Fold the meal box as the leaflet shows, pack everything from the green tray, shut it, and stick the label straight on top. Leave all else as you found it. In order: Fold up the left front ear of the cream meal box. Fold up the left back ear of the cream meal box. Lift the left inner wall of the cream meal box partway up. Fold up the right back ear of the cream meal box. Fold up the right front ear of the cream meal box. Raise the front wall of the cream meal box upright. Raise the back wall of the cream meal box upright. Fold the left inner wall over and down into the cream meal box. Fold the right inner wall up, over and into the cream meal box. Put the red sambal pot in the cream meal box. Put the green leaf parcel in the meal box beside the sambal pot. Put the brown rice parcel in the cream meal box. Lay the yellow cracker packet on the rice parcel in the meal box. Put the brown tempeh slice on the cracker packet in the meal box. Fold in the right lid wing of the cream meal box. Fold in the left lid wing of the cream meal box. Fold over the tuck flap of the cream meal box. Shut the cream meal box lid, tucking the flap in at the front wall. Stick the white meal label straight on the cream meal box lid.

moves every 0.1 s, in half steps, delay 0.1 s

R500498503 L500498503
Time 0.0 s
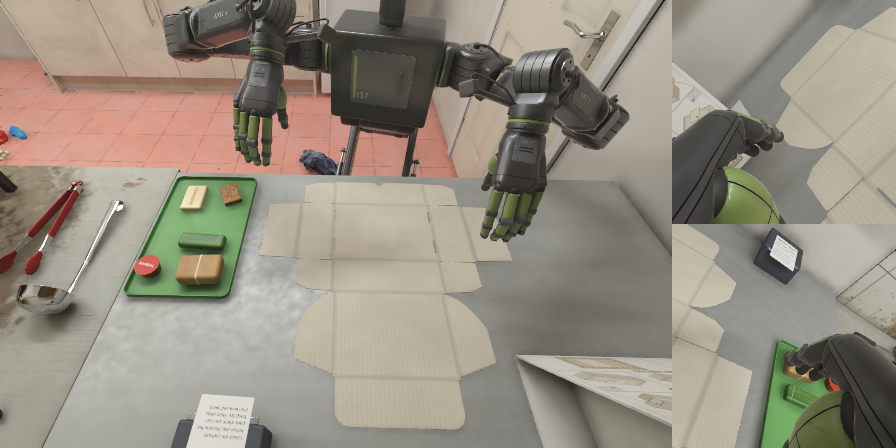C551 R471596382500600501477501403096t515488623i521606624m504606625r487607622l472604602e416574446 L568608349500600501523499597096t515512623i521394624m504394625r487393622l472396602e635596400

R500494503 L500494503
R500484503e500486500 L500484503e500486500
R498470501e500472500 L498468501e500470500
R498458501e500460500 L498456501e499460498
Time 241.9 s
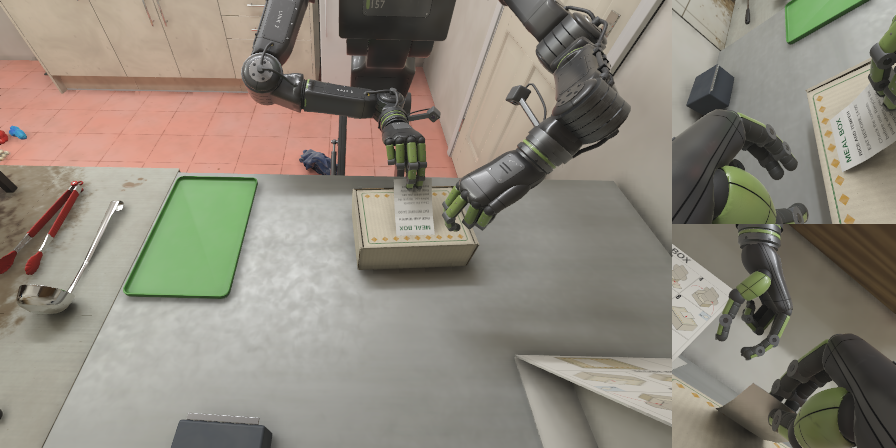C551 R540612370508562422506421439000t514542623i524553625m505552625r490543556l478541551e458591434 L557608342500600500595500532029t515475624i524431625m506432625r490460566l479461560e611564416

R499514511
hold
hold
hold
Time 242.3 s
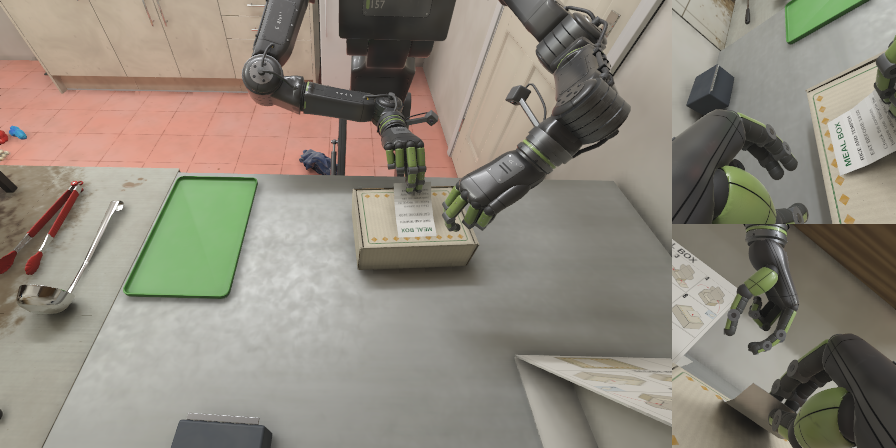C551 R540615371509562422507421439000t514542623i524553625m505552625r490543556l478541551e458592434 L557608342500600500595500532029t515475624i524431625m506432625r490460566l479461560e611564416

L481512515500510500500
Rt499515494i498491496m500488493 L461526525500518500500
L452532529500522500500
L453530528500522500500
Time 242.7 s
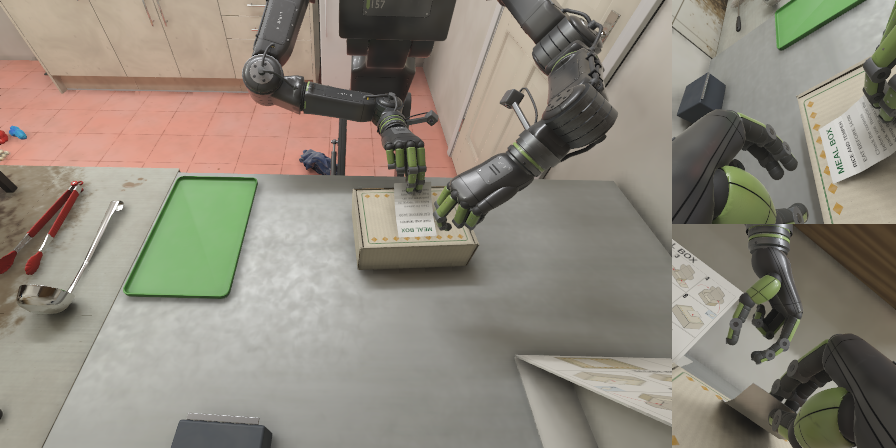C551 R540615371509562422507421439000t514542623i524553625m505552625r490543556l478541551e458592434 L553611345500600500597500526029t515475624i524431625m506432625r490460566l479461560e609565415

L458530527500518500500
L464530525500516500500
L476528518
L484526512498504501500
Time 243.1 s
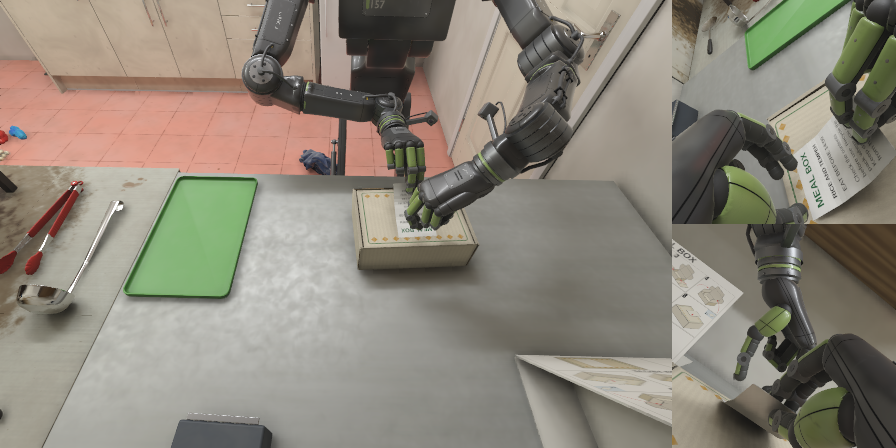C551 R540615371509562422507421439000t514542624i523553625m505552625r490543556l478541551e458592434 L544618350501600500599499512029t515475624i524431625m506432625r490460566l479461560e603569415

L492528509
L493524508
L496514505
hold
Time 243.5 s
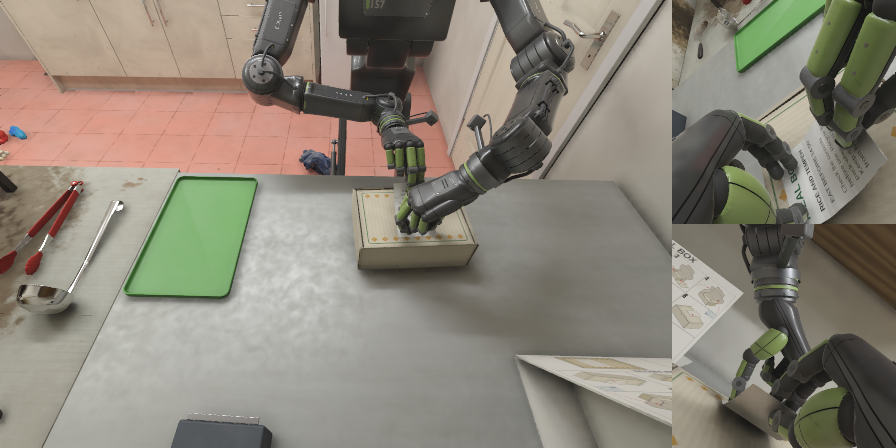C551 R540615371509562422507421439000t514542624i523553625m505552625r490543556l478541551e458592434 L541624352500600500600500510029t515475624i524431625m506432625r490460566l479461560e602573416

L500498503
hold
L500500503
L500502503
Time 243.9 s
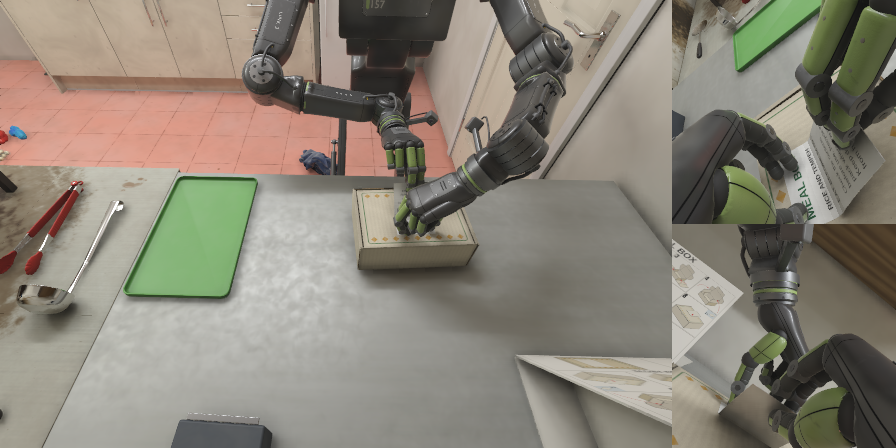C551 R540615371509562422507421439000t514542624i523553625m505551625r490543556l478541551e458592434 L541625352500600500600500510029t515475624i524431625m506432625r490460566l479461560e602573416

L500504503
L500506503
L500506503
L500508503
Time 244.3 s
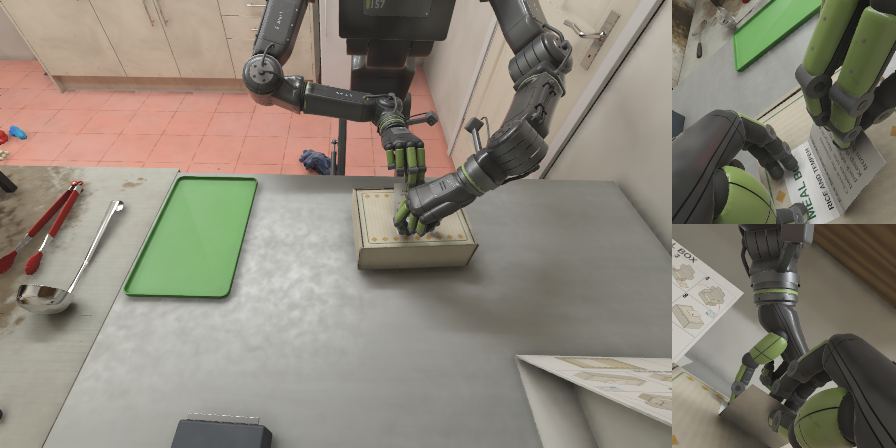C551 R540615371509562422507421439000t514542624i523552625m505551625r490543556l478541551e458592434 L541625352500600500600500510029t515475624i524431625m506432625r490460566l479461560e601573416

hold
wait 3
Rt500508497i499496499m500494497
Rt499500500i500499500m500499500
Rt500498500i500502500m500502500
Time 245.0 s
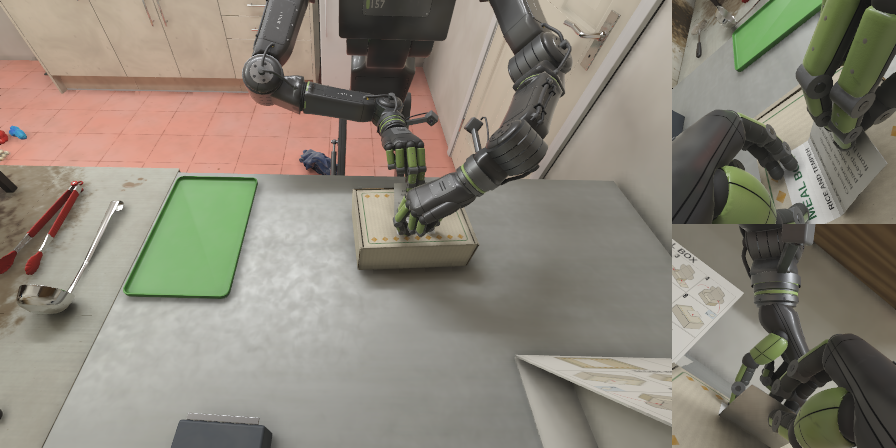C551 R540615371509562422507421439000t514541624i523553625m505552625r490543556l478541551e458592434 L541625352500600500600500510029t515475624i524431625m506432625r490460566l479461560e601573416

Rt500496500i500504500m500504500
Rt500489500i501510500m500513500r500499502l500499501
Rt500487500i500511500r500497503l501497503
Rt500487500r500499505l501498505
